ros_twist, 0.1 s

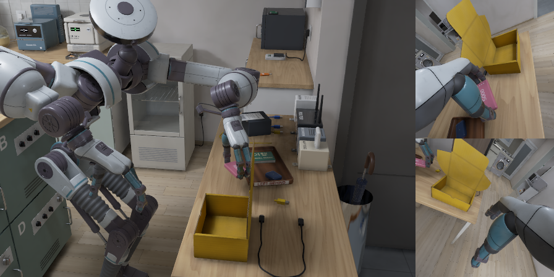R 430 -602 213, 0 0 -100, 100 0 0, 119, tips 21 -14 152, 30 130 154, 6 130 155. L 634 -168 116, 1 1 -100, -68 73 1, 89, tips 22 -3 154, 30 -112 155, 6 -113 154. Base. Camera 956 -1438 820, -29 86 -42, 95 31 0

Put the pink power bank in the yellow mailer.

right_twist: {linear: {x: 0.000, y: 0.000, z: 0.000}, angular: {x: 0.00, y: 0.00, z: 0.00}}
right_gripper: {position: 0.119}
right_thumb: {thumb_x: 0.000, thumb_y: 0.000, thumb_z: 0.000}
right_index: {index_x: 0.000, index_y: 0.000, index_z: 0.000}
right_middle: {middle_x: 0.000, middle_y: 0.000, middle_z: 0.000}
left_twist: {linear: {x: -0.041, y: -0.185, z: 0.029}, angular: {x: 0.00, y: -0.01, z: -1.05}}
left_gripper: {position: 0.075}
left_thumb: {thumb_x: 0.000, thumb_y: 0.000, thumb_z: 0.000}
left_index: {index_x: 0.000, index_y: 0.000, index_z: 0.000}
left_middle: {middle_x: 0.000, middle_y: 0.000, middle_z: 0.000}
cmd_vel: {linear: {x: 0.000, y: 0.000}, angular: {z: 0.00}}
